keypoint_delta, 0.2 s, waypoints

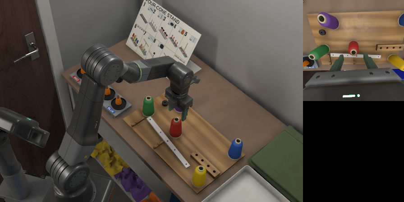R 122 1314 1060, 0 100 1, 69 0 -73, 62. Base. Camera 1469, 1 76 65, 100 -1 0

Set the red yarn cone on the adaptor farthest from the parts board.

R500504499502501500500500498 B500500500
